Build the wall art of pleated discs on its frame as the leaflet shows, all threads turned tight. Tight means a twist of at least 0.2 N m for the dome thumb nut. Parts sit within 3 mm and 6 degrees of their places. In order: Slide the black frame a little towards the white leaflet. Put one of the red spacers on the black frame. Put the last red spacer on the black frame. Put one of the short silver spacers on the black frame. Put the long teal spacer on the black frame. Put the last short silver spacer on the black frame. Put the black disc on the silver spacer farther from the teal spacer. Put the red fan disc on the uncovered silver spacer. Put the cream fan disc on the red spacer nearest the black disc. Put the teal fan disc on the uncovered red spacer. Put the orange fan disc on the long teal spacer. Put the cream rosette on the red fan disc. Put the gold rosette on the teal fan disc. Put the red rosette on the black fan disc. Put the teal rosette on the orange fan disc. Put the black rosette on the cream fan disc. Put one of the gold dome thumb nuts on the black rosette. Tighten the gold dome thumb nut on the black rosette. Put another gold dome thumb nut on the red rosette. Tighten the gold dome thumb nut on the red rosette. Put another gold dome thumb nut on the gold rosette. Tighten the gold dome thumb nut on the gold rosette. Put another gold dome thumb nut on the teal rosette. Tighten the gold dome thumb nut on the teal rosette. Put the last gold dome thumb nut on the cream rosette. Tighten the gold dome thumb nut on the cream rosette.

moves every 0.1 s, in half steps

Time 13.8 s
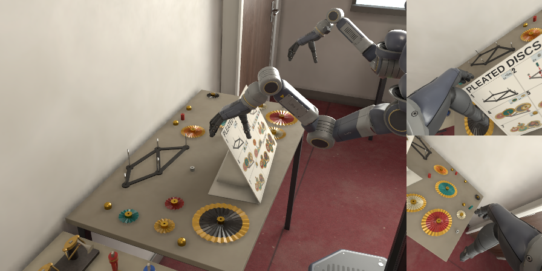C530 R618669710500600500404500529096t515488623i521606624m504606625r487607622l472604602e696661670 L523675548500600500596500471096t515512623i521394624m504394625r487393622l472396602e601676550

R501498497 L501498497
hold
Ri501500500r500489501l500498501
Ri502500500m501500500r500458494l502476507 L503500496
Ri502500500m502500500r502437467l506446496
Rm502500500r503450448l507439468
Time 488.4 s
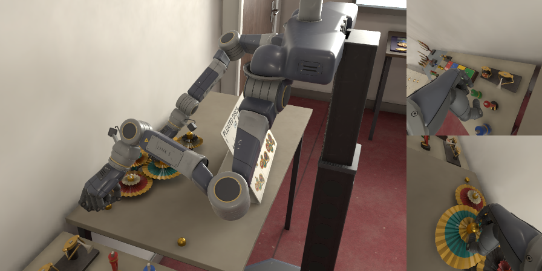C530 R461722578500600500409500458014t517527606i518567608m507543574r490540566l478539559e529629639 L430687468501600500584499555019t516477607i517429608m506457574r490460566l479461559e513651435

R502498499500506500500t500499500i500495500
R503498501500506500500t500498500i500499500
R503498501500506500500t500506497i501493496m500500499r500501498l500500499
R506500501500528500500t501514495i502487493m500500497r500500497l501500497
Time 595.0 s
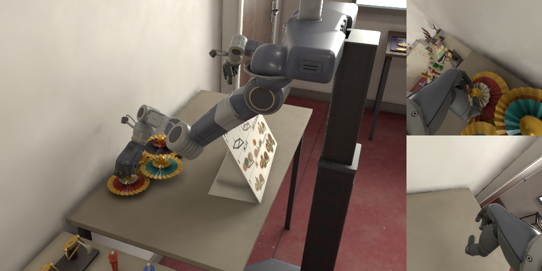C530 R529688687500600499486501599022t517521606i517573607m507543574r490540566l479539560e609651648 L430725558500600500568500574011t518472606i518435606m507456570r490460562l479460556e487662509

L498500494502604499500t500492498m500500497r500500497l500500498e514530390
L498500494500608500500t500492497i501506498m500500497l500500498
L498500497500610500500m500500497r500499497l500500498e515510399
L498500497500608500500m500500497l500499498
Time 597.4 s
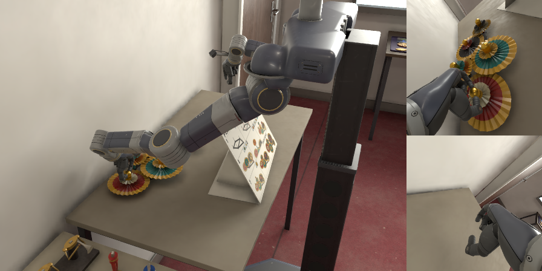C530 R529688687500600499486501599022t517521606i517573607m507543574r490540566l479539560e609651648 L429725558501600500477500403013t518472606i517434607m507455563r490457556l478458550e477651488

L499500496498430501500t500503500i500496500
L501500494500422500500t499503500
L505498497500426500500t499503500m500500501r500500501l500500501
L503496498500434500500m500501505r500502503l500502504e506492465
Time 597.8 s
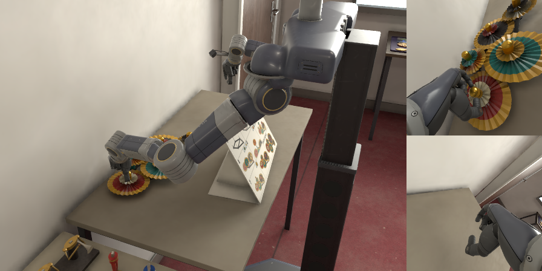C530 R529687687500600499485501599022t517521606i517573607m507543574r490540566l479539560e609651648 L429725558501600499523499403017t518475606i517430607m507455563r490458556l478458550e481654474

L502498499502440499500m500500506r500501506l501503504
L502500499502440499500m500500506r500501504l501501503
L503500498500436500500m500500505l501502503
L503500498498430501500m500501504r500500502l501502503
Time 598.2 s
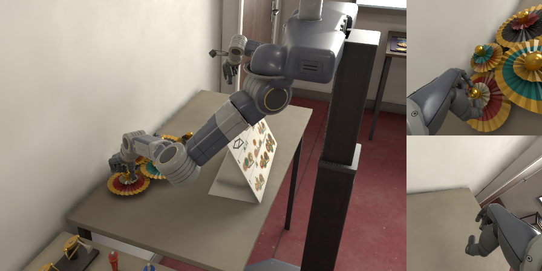C530 R528687687501600499486501599022t517521606i517573607m507543574r490540566l479539560e609651648 L430725558501600500569499428019t517477606i517430607m507456571r490459561l479460555e483655471

L499498496498420501500m500501503l501501503
L501498497500410500500r500500502e523542549
L502498496498404501500r500500502
L502500496498402501500r500500502l500500501e498516580
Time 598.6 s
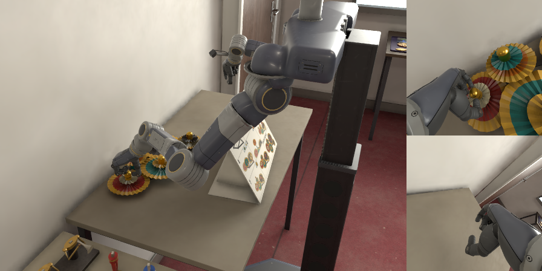C530 R529687687500600499485501599022t517521606i517573607m507543574r490540566l479539560e609651648 L430725558501600500599499485018t517477606i517430607m507457574r490459564l479462558e488664481

L502502496498400501500r500500502
L502500496497400499500l500499501
L505498497497400499500e487478607
L505498497497400499500
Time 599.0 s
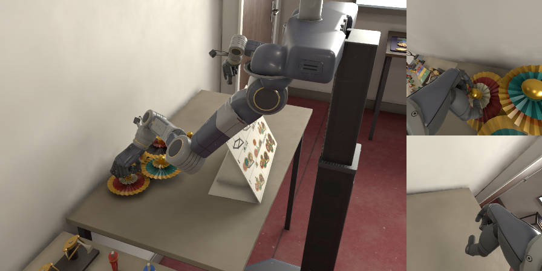C530 R529687687501600499485501599022t517521606i517573607m507543574r490540566l479539560e609651648 L430725557500600500583499556018t517477606i517430607m507457574r490459566l479461559e486663501

L504498499500408500500
L506500501500444500500
hold
L501498494500498500500
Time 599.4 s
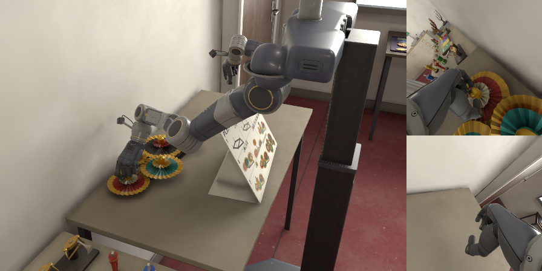C530 R529688687500600499485501599022t517521606i517573607m507543574r490540566l479539560e609651648 L431725558500600500551500586018t517477606i517430607m507457574r490459566l479461559e486658516

hold
hold
hold
L503498501500502500500t500492500i500508501
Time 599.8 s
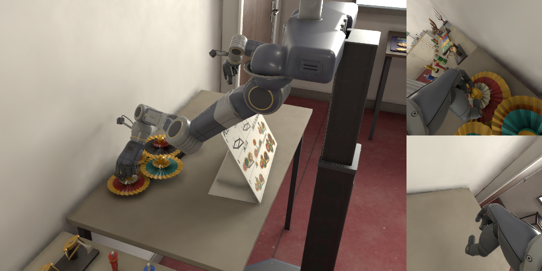C530 R529687687500600499486501599022t517521606i517573607m507543574r490540566l479539560e609651648 L431725557500600500551500586018t517477606i517430607m507457574r490459566l479461559e486658516

L503498501500504500500t500496500i500501500
L501500497500506500500t500496499i500503499m500500499r500500499l500500499
L501500497500506500500t501496498i501505497m500500497r500500497l500500497
L501498497500506500500t501494497i501507497l501500497
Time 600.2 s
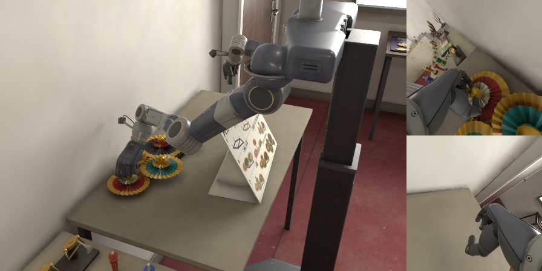C530 R529687687500600499486501599022t517521606i517573607m507543574r490540566l479539560e609651648 L431725558500600500554500584012t517472606i517433607m507457573r490459564l479461558e486659515

L501498497500512500500t500493498i501507498m500500497r500500497
L498498497500544500500t500493498m500500497r500500497l501499498e497516449
L497498495502578499500i501507498m500500497l500500498
L498500494502594499500m500500497r500500497l500500498
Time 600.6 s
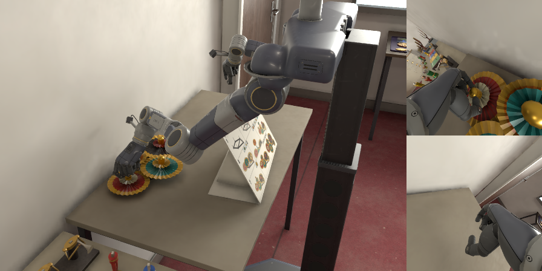C530 R529688687500600499486501599022t517521606i517573607m507543574r490540566l479539560e609651648 L431725558501600500572500569011t517472606i517434607m507457569r490460561l479460555e486662504

L498500497501598502500m500500497l500500498e509518398
L499500498501600502500t501492497m500500497r500499497l500499498
L497500499502598499500
L497500499502598499500m500499498r500499498l500499498e502484422
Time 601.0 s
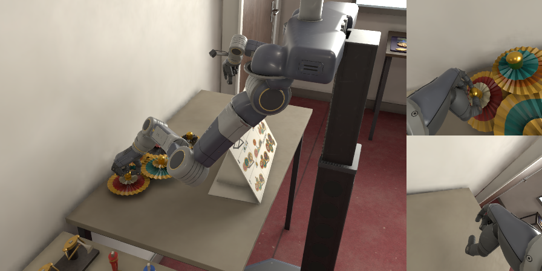C530 R529687687500600499485501599022t517521606i517573607m507543574r490540566l479539560e609651648 L430725557501600500600499502011t518472606i517435607m507457565r490459558l479460553e489665483

L498500501502596499500
L500500500502588499500e477458451
L501500502502580499500m500499498r499499499l500499499
L500500500501572502500t500493498i501506498
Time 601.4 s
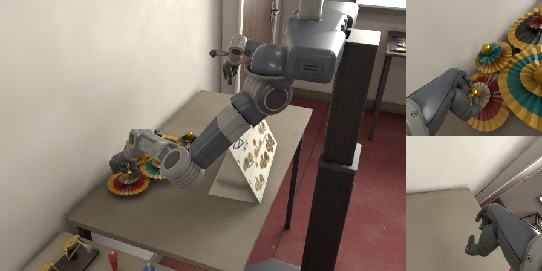C530 R528687687500600499485501599022t517521606i517573607m507543574r490540566l479539560e609651648 L430725558501600500578499438011t518472606i517434607m507456564r490459557l478459551e484657472

L500500500501564502500t500493497i501507497r500499499
L500500500500558500500
L500500500500556500500r500499500
L501498502502560499500
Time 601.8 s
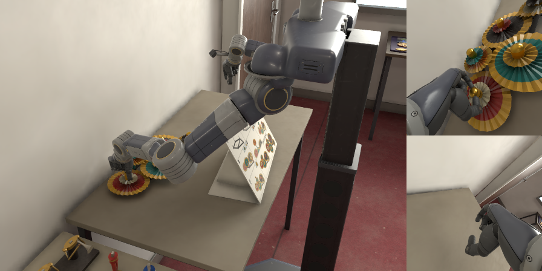C530 R529687687500600499486501599022t517521606i517573607m507543574r490540566l479539560e609651648 L429725558500600499536499407012t518472606i517435607m507455562r490457556l478458551e480652473

L501500502502566499500
L501500502500574500500
L503500501500578500500
L504498502502556499500
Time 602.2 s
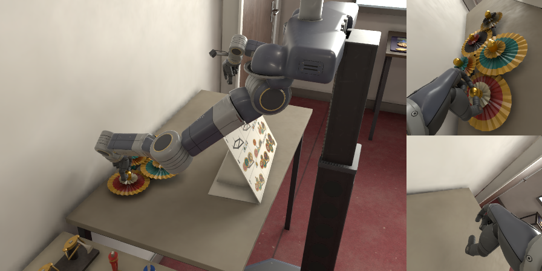C530 R529687687500600499486501599022t517521606i517573607m507543574r490540566l479539560e609651648 L429725558500600499491499400012t519471606i517435607m507455562r490457556l478458551e477651485

hold
hold
hold
Lt499494498i501506498
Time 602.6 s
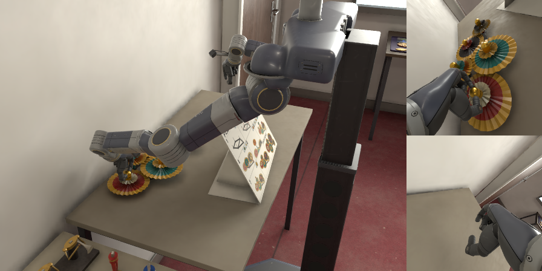C530 R529687687500600499485501599022t517521606i517573607m507543574r490540566l479539560e609651648 L429725558500600500474500403012t519472606i517435607m507455562r490457556l478458551e476651489

L504498499499492498500t499497499i500502499e497496492
L503500498497460499500t500501500i500499500e508506454
L502500496498428501500t501502500i500498500
L504498495500422500500t501504501i500497500
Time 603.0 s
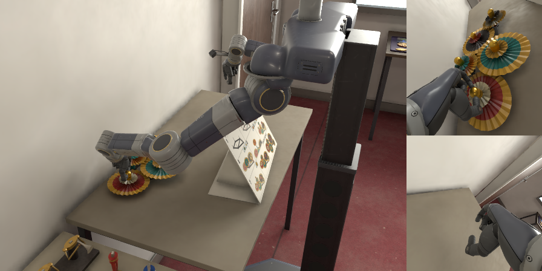C530 R528688687501600499485501599022t517521606i517573607m507543574r490540566l479539560e609651648 L429725558500600499495499400013t518472606i517434607m507455562r490457556l478458551e478652479

L503498498502430499500t500504501i499496500e511494455
L502498499503438501500t499503500
L502498499500442500500m500501505r500502503l500502504
L503500498499442498500m500502507r500503504l500501503e513516491
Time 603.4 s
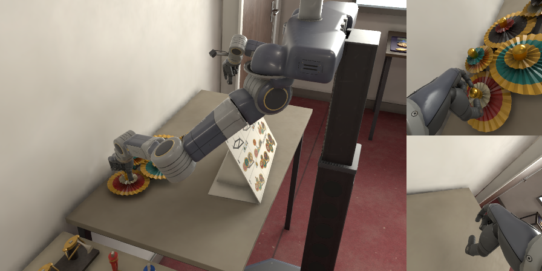C530 R529687687500600499486501599022t517521606i517573607m507543574r490540566l479539560e609651648 L430725558501600500549499413019t518477607i517429608m507455563r490458557l478459551e480650472

L502500496500440500500t499500500m500501508r500501505l501502505
L502500496500434500500m500500506r500501503l501501502
L501498497498426501500m500500505l500500502
L501498497498416501500r500500502l500500502
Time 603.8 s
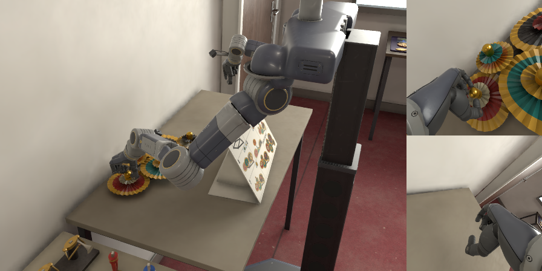C530 R529687687500600499485501599022t517521606i517573607m507543574r490540566l479539560e609651648 L430725558501600500585499447019t517477607i517429608m507456572r490460562l478460556e485659474

L502498496498406501500r500500502
L502500496498400501500r500500502e504524579
L502500496498398501500r500500502l500500502
L503500498498400501500r500500502e487492600
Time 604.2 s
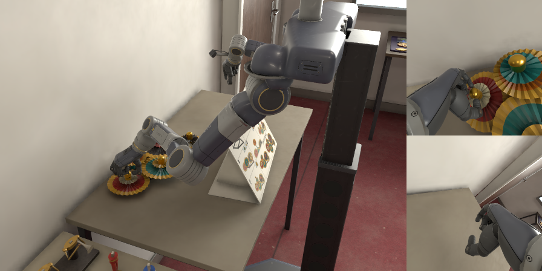C530 R529688687500600499486501599022t517521606i517573607m507543574r490540566l479539560e609651648 L430725558501600501600499507019t517477607i517429608m507457574r490460564l478461557e488665489

L505500497497400499500r500500502
L503498498499400498500l501500501
L504500499499404498500
L507500500497434499500
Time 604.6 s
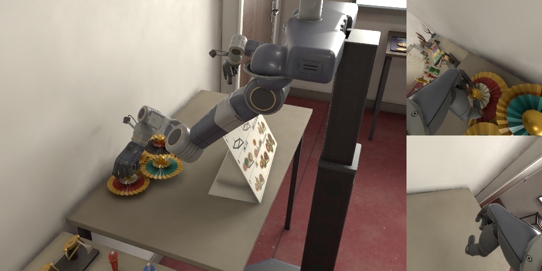C530 R529688687500600499485501599022t517521606i517573607m507543574r490540566l479539560e609651648 L430725557501600500561499580019t517477607i517429608m507457574r490460566l479461559e486660512

L506498498498474501500
hold
hold
hold
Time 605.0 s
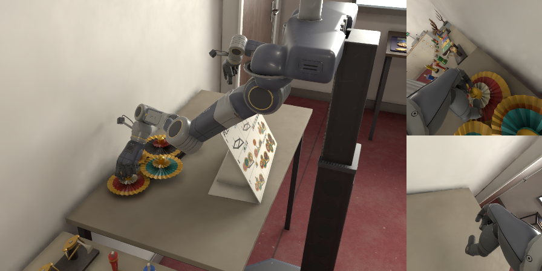C530 R529687687500600499485501599022t517521606i517573607m507543574r490540566l479539560e609651648 L431725558500600500551500586019t517477607i517429608m507457574r490460566l479461559e486658516

hold
L500498500502502499500t501493500i501507500
L500498500502504499500t500492500i500504500
L501500497500506500500t500497499i500502499m500500499r500500499l500500499
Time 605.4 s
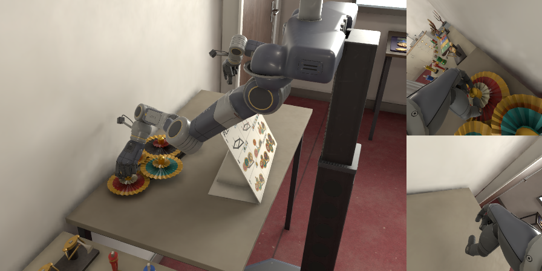C530 R529688687500600499486501599022t517521606i517573607m507543574r490540566l479539560e609651648 L431725558501600500552499585012t517472607i517433608m507457574r490460566l479461559e486658516

L502500496500506500500t500497498i501504498m500500497r500500497l500500497
L501500497500506500500t500495497i501507497
L501498497500512500500i501506498m500500497r500500497l501500497
L499498496501544502500t500493498i501507498m500500497r500500497l501499498e493514449
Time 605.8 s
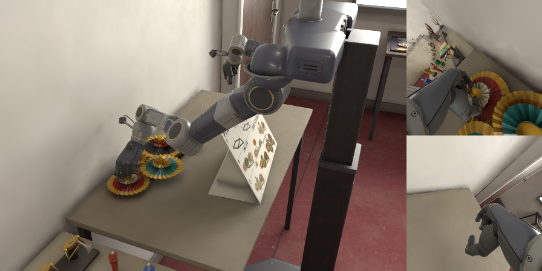C530 R529688687500600499485501599022t517521606i517573607m507543574r490540566l479539560e609651648 L431725558501600500558500582011t517472606i517434607m507457571r490460563l479460556e486659514

L498498497501578502500m500500497l501499498
L499500496502594499500t501492498m500500497r500500497l500500498
L498500497502598499500m500500497l500500498
L498500497500598500500m500500497r500499497l500500498e512510406
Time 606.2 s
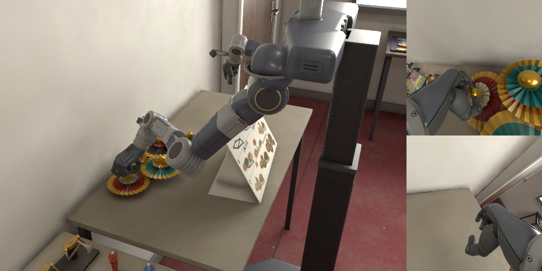C530 R529687687500600499485501599022t517521606i517573607m507543574r490540566l479539560e609651648 L430725558501600500596499530011t517472606i517435607m507456567r490460559l479460554e487665493

L496500498501598502500
L497500499503598501500t501492497m500499497r500499498l500499498e500484421
L497500499502596499500
L498500501502588499500
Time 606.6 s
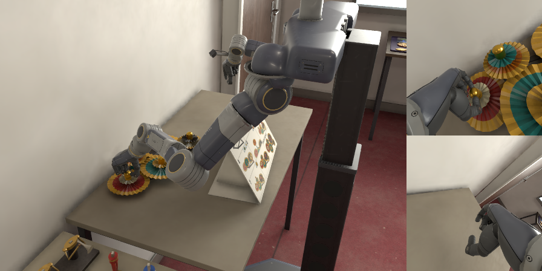C530 R529687687500600499485501599022t517521606i517573607m507543574r490540566l479539560e609651648 L430725558501600500590499457011t517472606i517435607m507456563r490459557l478459551e487662476

L500502500503580501500m500499499r499499499l500499499e466450467
L500500500501570502500
L498500501500562500500
L498500501500558500500
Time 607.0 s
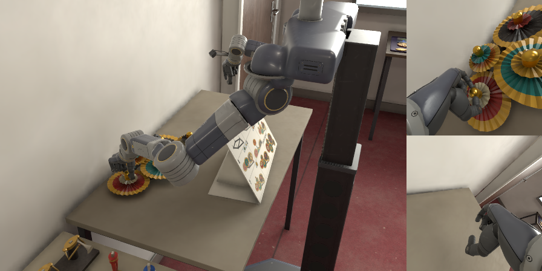C530 R529687687500600499485501599022t517521606i517573607m507543574r490540566l479539560e609651648 L430725558501600499555499417012t517472606i518435607m507455562r490458556l478458551e481652471

L498500501500556500500
L498500501502560499500
L501500502502564499500
L501500502500572500500
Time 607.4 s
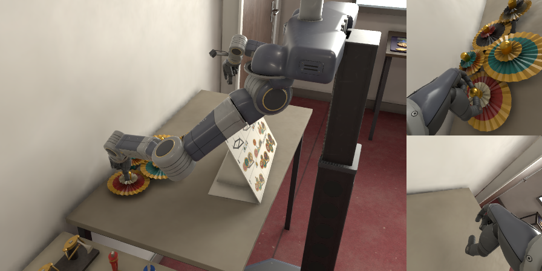C530 R529687687500600499485501599022t517521606i517573607m507543574r490540566l479539560e609651648 L429725558500600500514499401012t518472606i518435607m507455562r490458556l478458551e479652477

L501500502500580500500
L502500503502558499500
L504498502502526499500
hold
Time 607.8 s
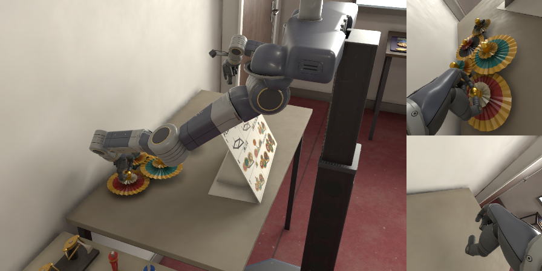C530 R528688687501600499485501599022t517521606i517573607m507543574r490540566l479539560e609651648 L429725559500600500473500404012t519472606i518435607m507455562r490458556l478458551e476650489

L504500499
hold
Lt500493498r500499500
L504500499499498498500t500497499i501503499
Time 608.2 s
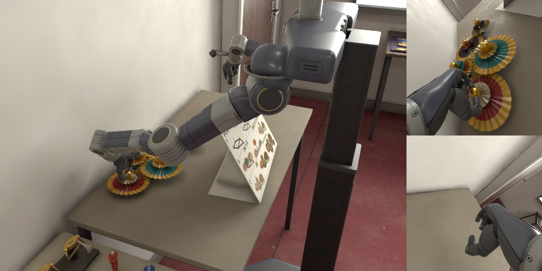C530 R529687687500600499485501599022t517521606i517573607m507543574r490540566l479539560e609651648 L429725559500600500473500404012t518472606i518435607m507455562r490458556l478458551e476650490

L504500499499494498500t500501500i500499500r500501500
L503500498499470498500t500502500i500498500r500501500e507506467
L502500496497436499500t500503501i499497500
L504500495500422500500t500504501i499496500
